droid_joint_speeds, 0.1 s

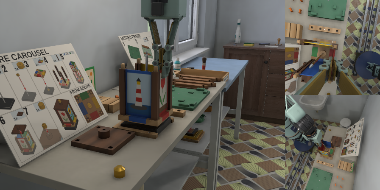R joints 18 33 116 0 31 71, 668 -214 199, 0 0 -100, -100 0 0, 2. Torso joints 144. Camera 329 661 384, 41 -87 -27, -91 -43 0

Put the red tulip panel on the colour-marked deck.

[0.00, 0.00, 0.00, 0.00, -0.01, 0.05, 0.85, 0.000]
